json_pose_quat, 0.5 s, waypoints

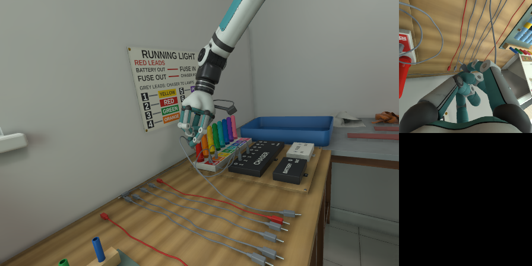R 667 75 162, 18 41 -89, 57 69 44, 18, tips 0 29 99, 17 -3 146, 6 -9 116, -6 -10 116, -6 0 140. Base. Camera 308 489 319, 59 -77 -24, -80 -58 -13
{"arm": {"position": [0.667, 0.075, 0.162], "rotation": [0.020, 0.316, 0.920, 0.230], "gripper": 0.018, "thumb": [0.000, 0.029, 0.099], "index": [0.017, -0.003, 0.146], "middle": [0.006, -0.009, 0.116], "ring": [-0.006, -0.010, 0.116], "little": [-0.006, 0.000, 0.140]}, "base": [0.000, 0.000, 0.000]}

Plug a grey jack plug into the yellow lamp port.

{"arm": {"position": [0.667, -0.002, 0.176], "rotation": [0.124, 0.644, 0.700, 0.282], "gripper": 0.019, "thumb": [0.000, 0.028, 0.100], "index": [0.009, -0.003, 0.143], "middle": [-0.005, -0.011, 0.106], "ring": [0.006, -0.011, 0.105], "little": [0.002, 0.000, 0.134]}}
